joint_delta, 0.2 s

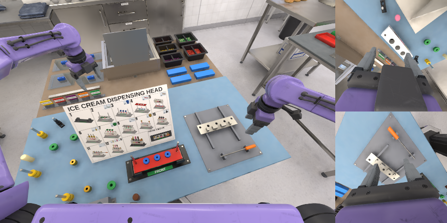R joints 137 78 37 121 -57 -96 -5, 420 -346 179, 0 0 -100, -95 30 0, 67. L joints 123 32 30 62 -20 -86 -91, 623 361 227, 0 0 -100, -82 57 0, 82. Torso joints 812. Base. Head 0 55. Camera 123 0 692, 57 0 -82, 0 -100 0

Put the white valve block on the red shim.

R499500499501496504499500 L492505467505502539579500 B500500500 E500499
